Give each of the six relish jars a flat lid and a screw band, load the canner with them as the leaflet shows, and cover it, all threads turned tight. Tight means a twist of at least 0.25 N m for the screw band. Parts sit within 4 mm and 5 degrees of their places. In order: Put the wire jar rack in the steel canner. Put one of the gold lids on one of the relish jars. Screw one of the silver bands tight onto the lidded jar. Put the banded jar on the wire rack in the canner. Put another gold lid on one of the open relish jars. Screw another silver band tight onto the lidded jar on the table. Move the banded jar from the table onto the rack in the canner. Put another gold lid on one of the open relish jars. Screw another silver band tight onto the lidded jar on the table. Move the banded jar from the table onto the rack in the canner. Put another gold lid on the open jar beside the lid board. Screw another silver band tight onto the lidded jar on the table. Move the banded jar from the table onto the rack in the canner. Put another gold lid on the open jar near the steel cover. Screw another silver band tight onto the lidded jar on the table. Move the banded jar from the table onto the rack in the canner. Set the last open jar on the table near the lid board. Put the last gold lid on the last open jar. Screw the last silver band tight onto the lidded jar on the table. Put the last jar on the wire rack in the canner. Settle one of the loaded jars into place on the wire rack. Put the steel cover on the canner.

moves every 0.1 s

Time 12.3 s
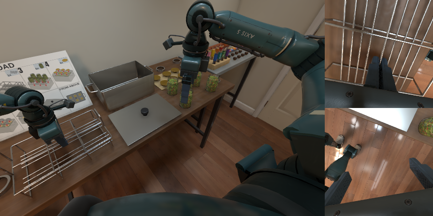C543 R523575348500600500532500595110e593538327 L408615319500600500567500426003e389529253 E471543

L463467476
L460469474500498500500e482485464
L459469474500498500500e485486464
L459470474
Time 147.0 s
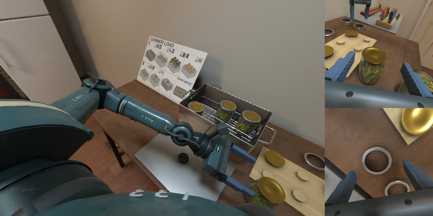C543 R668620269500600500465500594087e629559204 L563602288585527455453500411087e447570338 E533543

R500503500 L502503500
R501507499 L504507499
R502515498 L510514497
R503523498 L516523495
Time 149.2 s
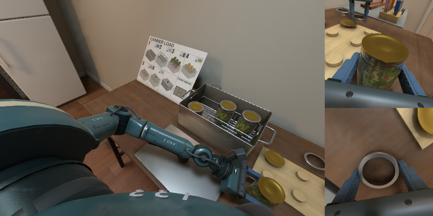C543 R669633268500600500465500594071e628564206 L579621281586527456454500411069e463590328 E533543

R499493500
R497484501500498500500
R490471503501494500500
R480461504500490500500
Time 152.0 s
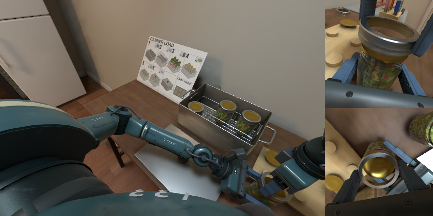C543 R577606284500600500408500460071e626561226 L579621281586527456454500411069e463590328 E533543

R500507499
hold
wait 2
R500501500
R500502500
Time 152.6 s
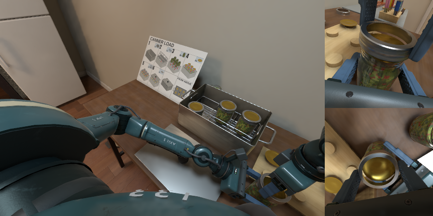C543 R577607283500600500408500460071e626562226 L579621281586527456454500411069e463590328 E533543

R500504500
R500506500
hold
hold
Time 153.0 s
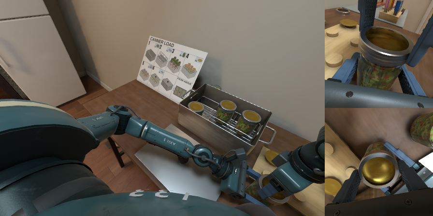C543 R577609283500600500408500460071e625563226 L579621281586527456454500411069e463590328 E533543

hold
R500503500
R500506500500502500500
R500505500500511500500
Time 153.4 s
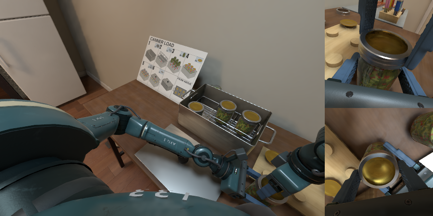C543 R577610283499600500407500463071e625563225 L579621281586527456454500411069e463590328 E533543

R501503500500522499500
R501503500499537499500
R501503500499549499500
R502503500499554499500
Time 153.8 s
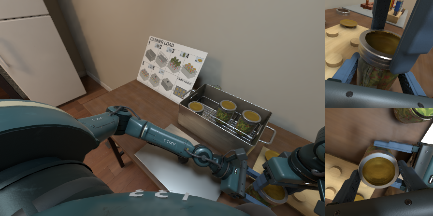C543 R577610283500600500402500520071e625565225 L579621281586527456454500411069e463590328 E533543

R502503500499555499500
R502503500499555499500
R502503499499555499500
R502503499499556499500
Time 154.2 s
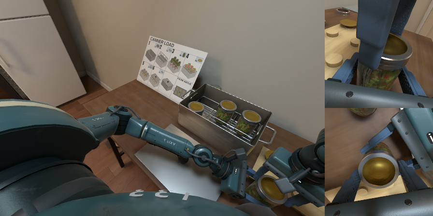C543 R577611283500600501447499585071e624568225 L579621281586527456454500411069e463590328 E533543

R502503499498555499500
R502503499498555500500
R502503499498555500500
R502503498498556500500e500498500
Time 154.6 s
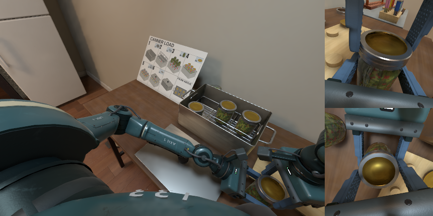C543 R577611283499600501524499597071e624570224 L579621281586527456454499411069e463590328 E533543

R502503498498556500500e502493500
R502503498498555500500
R501503498497555500500
R501503498497555500500e499502501
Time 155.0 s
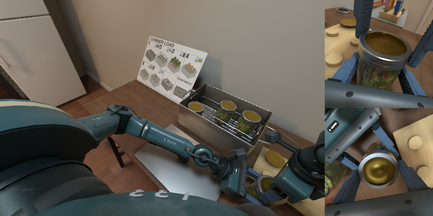C543 R577611283500600501587499550071e624570224 L579621281585527456454499411069e463590328 E533543

R501503498498555501500e501498499
R501503498498556501500
R500503498498556501500
R500503498498555501500e500501499
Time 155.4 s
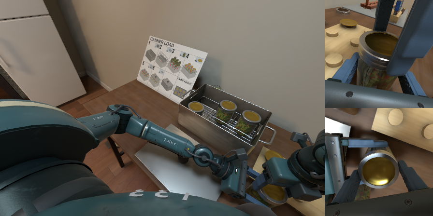C543 R577611283501600501596500471071e623571224 L579621281585527456454500411069e463589328 E533543

R500502498498555501500e502496499
R500502499498555501500
R500502499499555501500
R500502499499555500500e501499499
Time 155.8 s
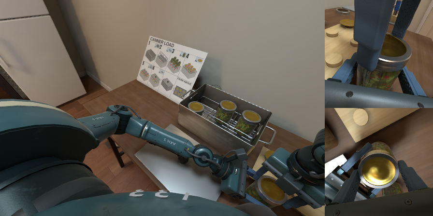C543 R577611283500600501546500411071e623571225 L579621281585527455454500411069e463590328 E533543

R500502499499555500500
R500502499499555501500e500501499 L500500500500500500500
R500502499499554501500
R500502499499544500500
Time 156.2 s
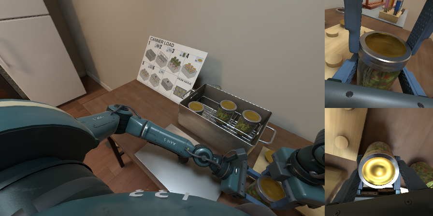C543 R577611283500600501470501405071e623571225 L579621281585527455454500411069e463589328 E533543

R500502499499531500500
R500502499499517500500
hold
hold
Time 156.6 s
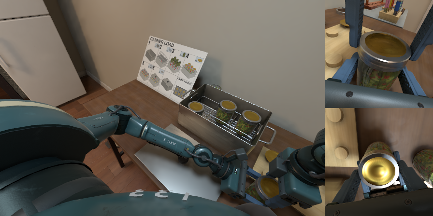C543 R577611283500600501451501413071e623572225 L579621281585527455454500411069e463590328 E533543

R501501499499501500510
R501500499499499500509
R500500499499490500500
R500500500500478500500
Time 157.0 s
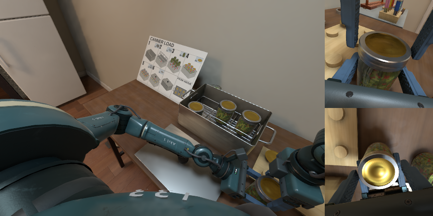C543 R577612283500600500460500408080e623572225 L579621281585527456454500411069e463590328 E533543

R500500500500464500500
R500500499500453501500
R500500499500448501500
R500499499501447500500
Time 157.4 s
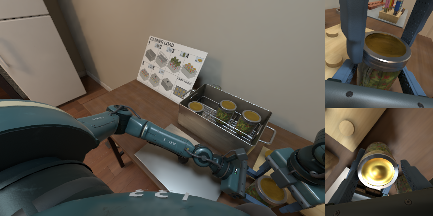C543 R577612283500600500528500404080e624570225 L579621281585527455454500411069e463590328 E533543

R500500499501447500500
R500500499501447500500
R501500500501447500500
R501500500501447501500e502490500
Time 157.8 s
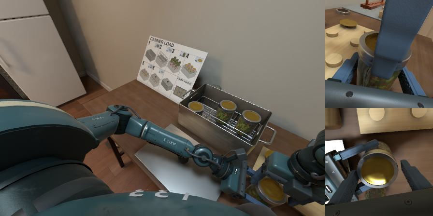C543 R577612283500600500588500452080e625567224 L579621281585527455454500411069e463590328 E533543

R501500500500447501500
R500500500501447500500
R500500500501447500500
R501500500501449500500
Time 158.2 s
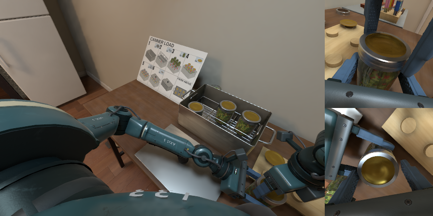C543 R578612282500600500596500528080e625564224 L579621281585527455454500411069e463590328 E533543

R501500500501458500500
R500500500500470500494
R500500500500484500500
hold
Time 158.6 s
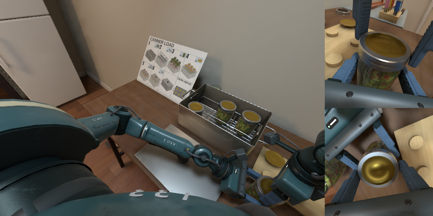C543 R578612283500600500579500561074e626563224 L579621281585527455454500411069e463590328 E533543

R500500500500500500494
hold
R500500500500500500494
R500500500500502500500
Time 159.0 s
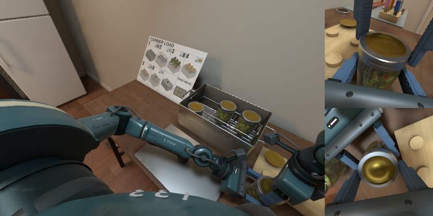C543 R578612283500600500579500561071e626563224 L579621281585527456454500411069e463590328 E533543

R500500500500512500494
R500500500500524500500
R500500500499539500500
R500500500499550500500
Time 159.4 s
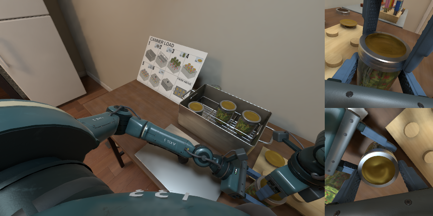C543 R578612282500600500598500522071e625564224 L579621281585527455454499411069e463590328 E533543

R500500500499555500500
R500500500499556500500e499503500
R500500500499556499500 L499500500
R501500500499557499500
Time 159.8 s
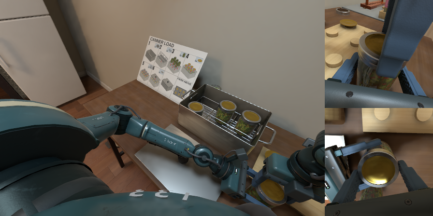C543 R577612283500600500582501443071e625566224 L579621281585527455454500411069e463590328 E533543

R501500501499557499500
R501500500499556499500
R501500500499556499500
R502500500499555499500
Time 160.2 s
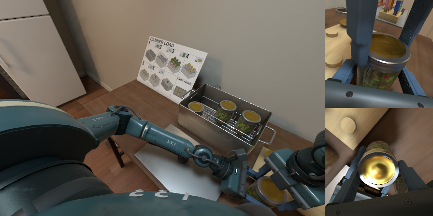C543 R577612283499600501513501401071e624570224 L579621281585527455454500411069e463590328 E533543

R502500500498545499500
R502500500498533499500
R501500500499519500500
hold
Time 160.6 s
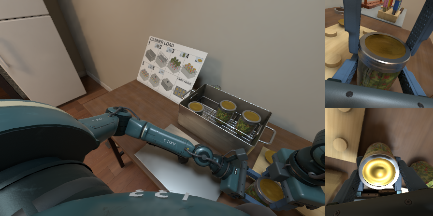C543 R577612283500600500474500404071e623572224 L579621281585527454453500412069e463591327 E533543

hold
R500500500500501500490 L501500501500498499519
hold
hold
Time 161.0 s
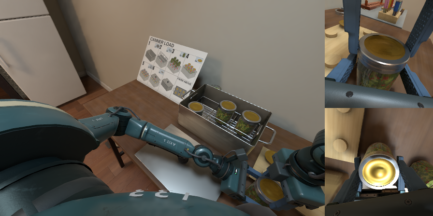C543 R577612283500600500472500404070e623572224 L579621281585526455454500411084e463591327 E533543

hold
R500498500500500500500
R500493500
R500485500
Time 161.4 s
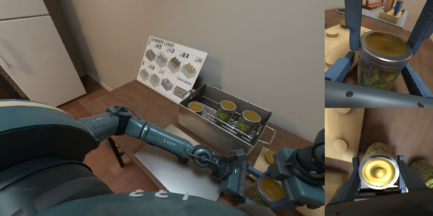C543 R577611283500600500472500404070e623572224 L579621281586526456454500411088e463591328 E533543

R499471500e507475507
R499457501e510457510
R499448503e510447509
R497445507500499500500e506445511
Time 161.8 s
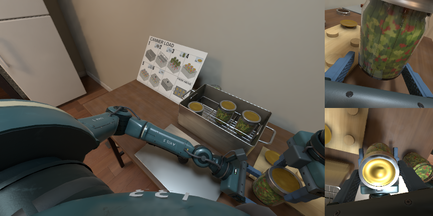C543 R577593284500600500473500404070e626557228 L579622281586526456454500411088e463591328 E533543

R496446513500498500500e499443514
R494447519500497500500e494443516
R492449524501497500500e488448519
R490453529501497500500e483454521
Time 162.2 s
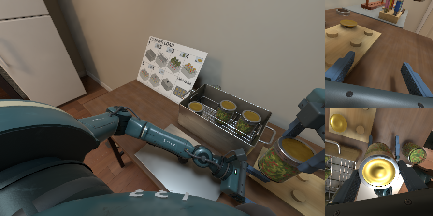C543 R574571292500600499477499403070e623533235 L579621281586526456454500411088e463591328 E533543

R488461536501495500500e478461526
R486470543501494500500e474475533
R484482549501494500500e471488538
R483492552501493500500e468495540
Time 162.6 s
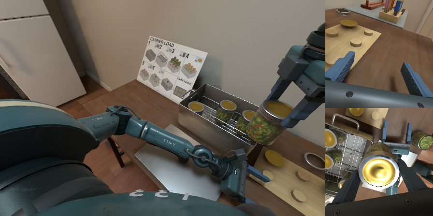C543 R567560311500600499485499401070e612521249 L579621281586526456454500411088e463590328 E533543

R483500553501493500500
R483505553501493500500
R484513551501493500500
R485520548501493500500
